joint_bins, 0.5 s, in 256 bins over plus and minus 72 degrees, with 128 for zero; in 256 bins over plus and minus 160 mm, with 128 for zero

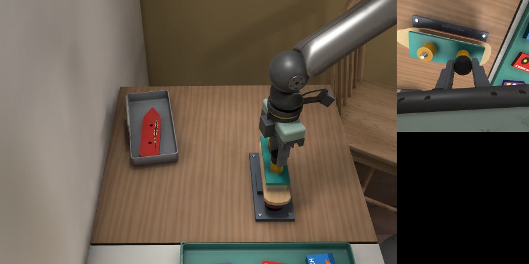R joints 0 33 12 91 -8 58 -3, 590 86 153, 0 0 -100, -30 95 0, 30. Torso joints 467. Base. Camera 743 828 929, 2 -72 -69, -100 -1 -2

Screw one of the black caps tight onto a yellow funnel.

110 127 102 128 144 128 228 0 128 128 128 128
